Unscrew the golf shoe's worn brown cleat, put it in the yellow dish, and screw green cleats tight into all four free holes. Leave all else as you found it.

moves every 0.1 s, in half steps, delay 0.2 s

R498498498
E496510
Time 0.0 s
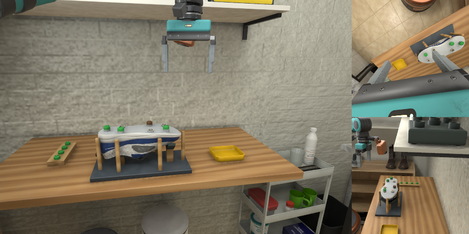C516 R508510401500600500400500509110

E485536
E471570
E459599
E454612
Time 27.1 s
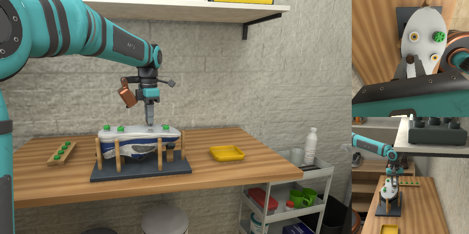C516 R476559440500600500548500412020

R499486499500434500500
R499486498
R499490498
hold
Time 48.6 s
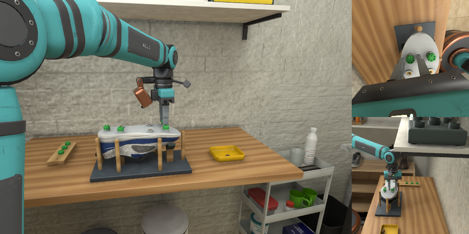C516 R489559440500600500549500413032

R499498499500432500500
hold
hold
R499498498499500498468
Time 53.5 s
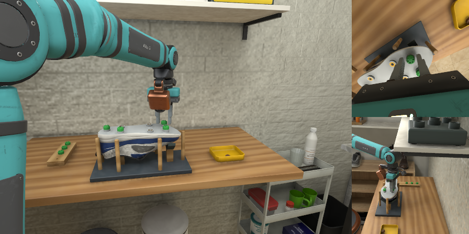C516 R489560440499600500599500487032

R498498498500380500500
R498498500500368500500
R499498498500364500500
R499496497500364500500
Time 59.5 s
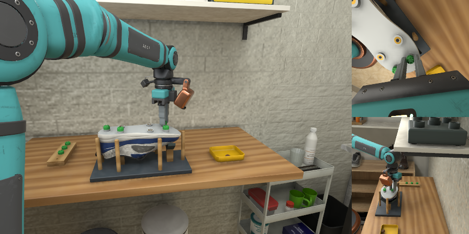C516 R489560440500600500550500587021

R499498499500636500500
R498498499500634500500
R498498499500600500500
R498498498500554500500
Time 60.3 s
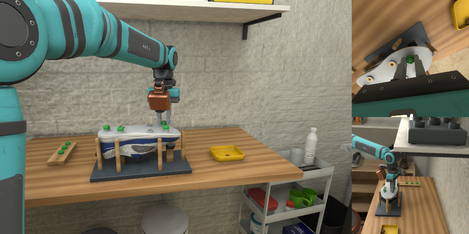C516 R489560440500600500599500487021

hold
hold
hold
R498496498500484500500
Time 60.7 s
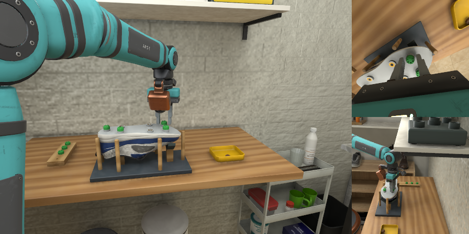C516 R489560440500600500599500487032

R498496498500448500500
R498498498500412500500
R498498498500392500500
R498498498500386500500
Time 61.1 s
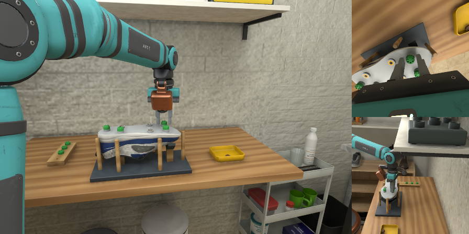C516 R489560440500600500599500513032

R498496499500384500500
R498496499500384500500
R498498499501384498500
R499498499501384499500
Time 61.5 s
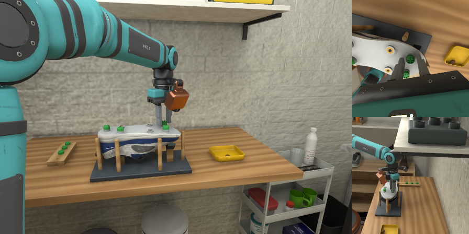C516 R489560440500600499567501574032

R498496497502384499500
R499496498500400500500
R500498498500436500500
hold
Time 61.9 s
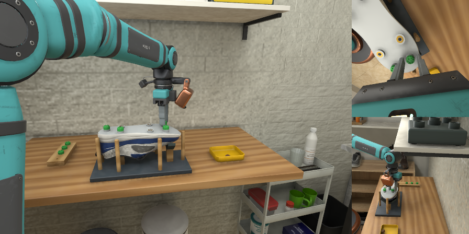C516 R489560440500600500511500599032

R498498498
R498496498500500500468
hold
hold
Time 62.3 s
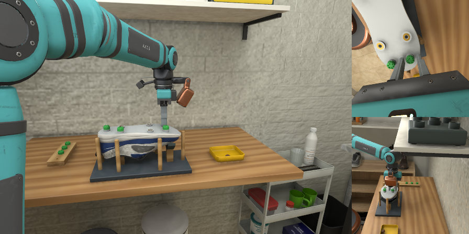C516 R489560440500600500492500600031

hold
R498498498500518500500
R498498498500560500500
R498498498500602500500
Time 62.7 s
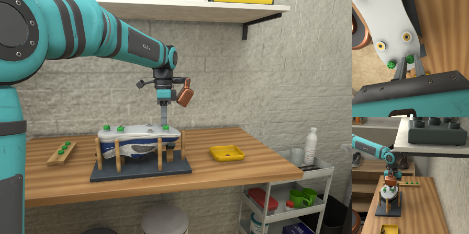C516 R489560440500600500494500600020

R498498498500628500500
R500498498500634500500
R499498498500636500500
R499498498500636500500
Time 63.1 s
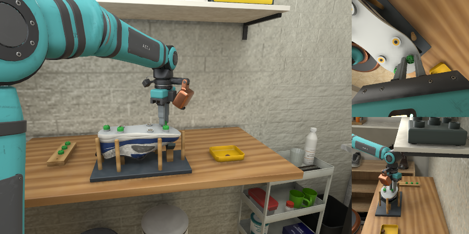C516 R489560440500600500559500581020

R499498499500636500500
R499498497500622500500
R499498497500592500500
R498498498500558500500
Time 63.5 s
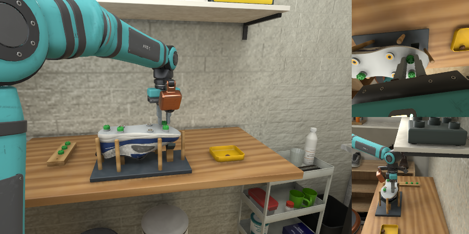C516 R489560440500600500599500514021

R498498498500528500500
hold
R498498498
hold
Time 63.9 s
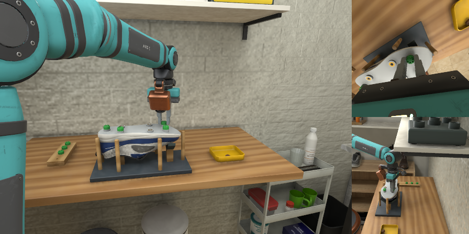C516 R489560440500600500599500488020

hold
R498498498500502500512
hold
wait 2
R498490498
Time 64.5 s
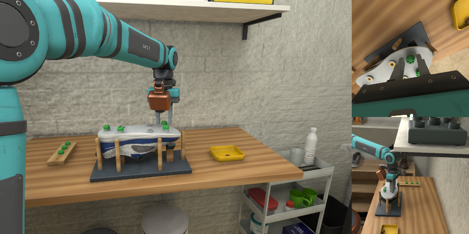C516 R489560440500600500599500487032

R498472498500496500500
R490454497500484500500
R466442500500466500500
R434448500500446500500
R396464504500426500500
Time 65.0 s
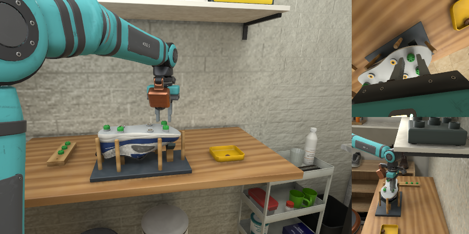C516 R488555440500600500600500493032

R370484506500412500500
R353494506500406500500
R350500505502406501500
R351504505502406501500
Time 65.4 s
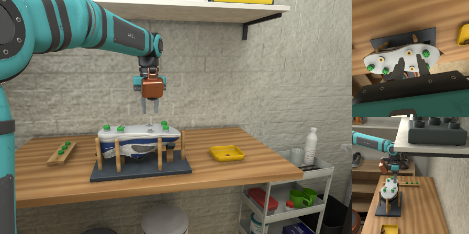C516 R473550441500600499595500530032

R353518506501406503500
R357534507499404501500
R363552505498404501500
R369564506501404502500
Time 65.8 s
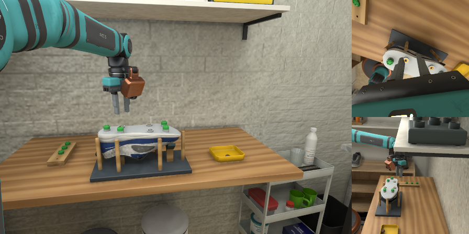C516 R444552443500600500557500582032

R370572505501406502500
R372574506500406502500
R372576505500406502500
R374576505500404502500
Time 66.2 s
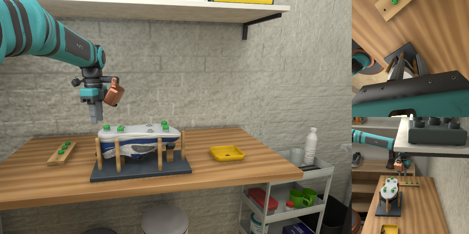C516 R423561444501600500509500600032

R379574504502408502500
R388568504501416503500
R407556504502430501500
R432540502500448500500
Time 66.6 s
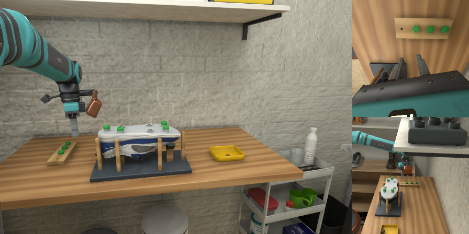C516 R401575445501600499452501588032

R458526502500468500500
R480510499500484503500
R494502500
hold
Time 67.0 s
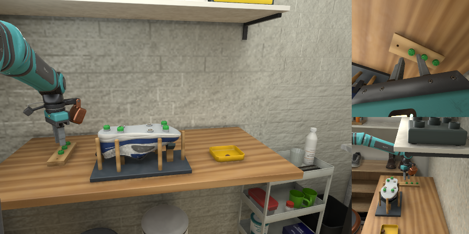C516 R387583446501600500424501565032

hold
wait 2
R504498499
R506496498
hold
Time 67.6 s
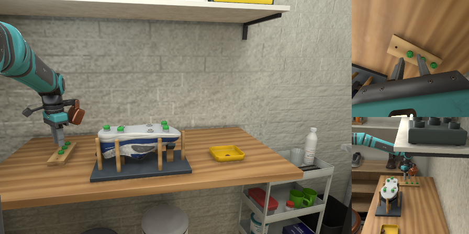C516 R386584446500600500423500563032

hold
hold
R502516499
R502532499
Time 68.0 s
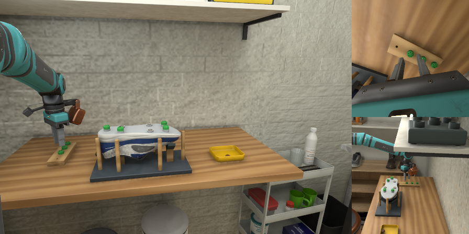C516 R386584446500600500423500564032

R502542499
R502538499
R502528496
R500518497
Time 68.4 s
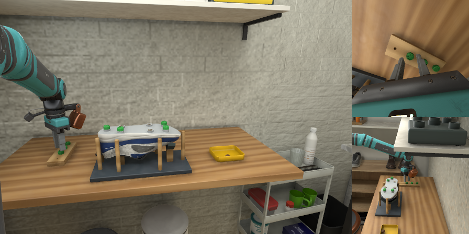C516 R386589446500600500423500564032

hold
R502502499
hold
R503498497500500500468
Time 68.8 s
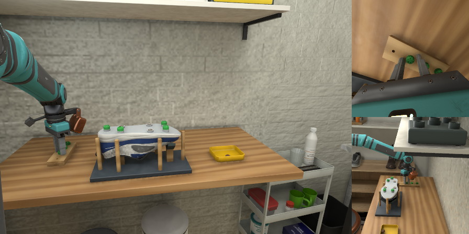C516 R386593446500600500423500564032

hold
hold
hold
hold
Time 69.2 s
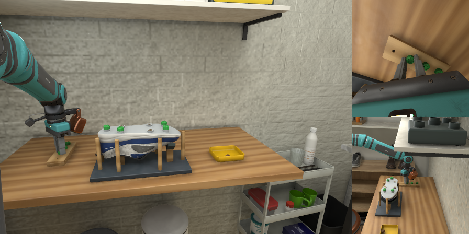C516 R386593446500600500423500564020

hold
R502476499500494500500
R507452496500480500500
R529420492500446500500
R558404484501412502500
R584404480501390502500
R598410475500384500500
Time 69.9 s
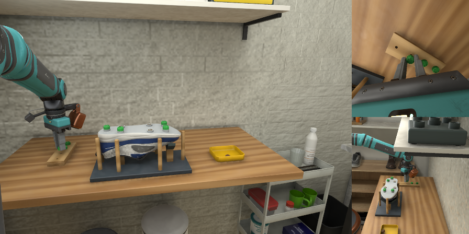C516 R389584445500600500412500547020

R603418475500384500500
R605420474500384498500
R606422475500384500500
R604426474501386498500
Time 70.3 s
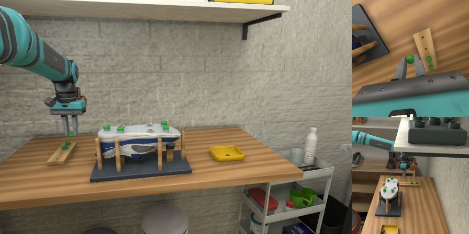C516 R406569441499600500402499479020

R606432474500388500500
R610446471500390500500
R616460472500390500500
R619476470499388498500
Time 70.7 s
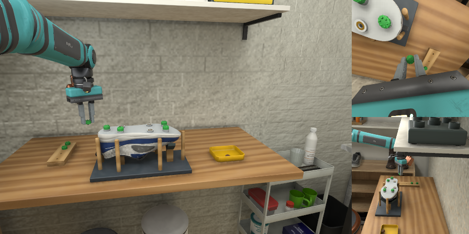C516 R422558437500600500432500427020

R622488469501388497500
R622496470500388498500
R622498470500392498500
R620498470500392498500
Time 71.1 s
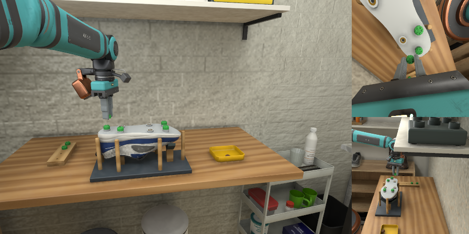C516 R445552432499600500502500400020

R616500470501396498500
R613500471501398498500
R595500478499414497500
R570498484499436499500
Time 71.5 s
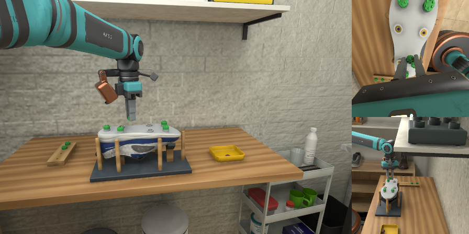C516 R464552427499600500556501417020

R541498490499462498500
hold
hold
hold
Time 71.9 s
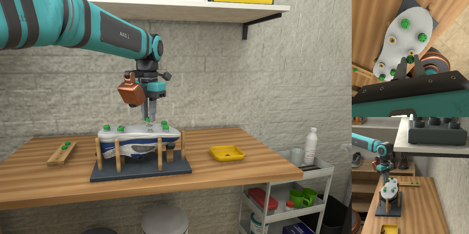C516 R478552424499600500586500449020

hold
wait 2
R496498498
hold
R496498498
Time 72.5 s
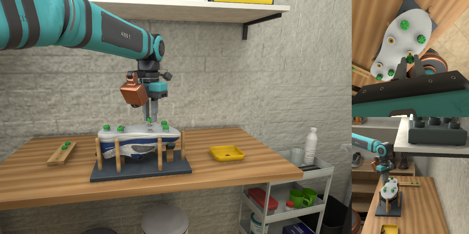C516 R479552424500600500587500451020

hold
hold
R499512498
R499526498
R499534498
